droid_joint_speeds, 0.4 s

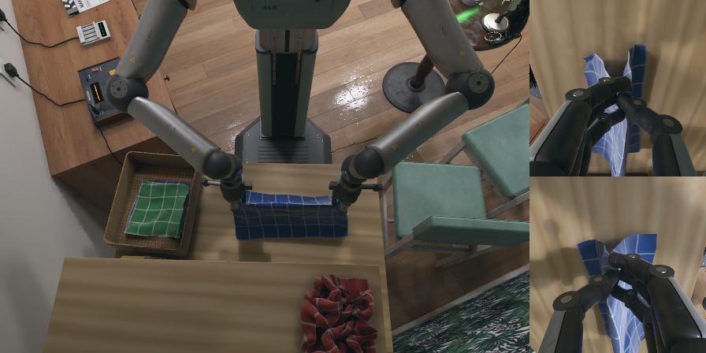R joints 64 34 -88 92 -76 -24 -34, 498 -165 888, 4 0 -100, -100 3 -4, 0, tips 0 -9 145, 23 -2 145, 0 8 148, -23 -3 145. L joints 71 34 -95 93 -73 -19 -38, 510 169 905, 5 0 -100, 99 -9 5, 0, tips 0 9 145, 23 5 144, 0 -7 149, -23 4 145. Torso joints 882. Base. Camera 874 -39 2008, -38 -3 -93, -1 100 -3

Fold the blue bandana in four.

[0.31, 0.12, -0.29, 0.35, 0.06, 0.06, 0.45, 1.00, 0.000, 0.000, 0.000, 0.000, 0.000, 0.000, 0.000, 0.000, 0.000, 0.000, 0.000, 0.000, 0.24, -0.06, -0.14, 0.02, 0.08, 0.11, -0.16, 1.00, 0.000, 0.000, 0.000, 0.000, 0.000, 0.000, 0.000, 0.000, 0.000, 0.000, 0.000, 0.000, 0.001, 0.000, 0.000, 0.000]
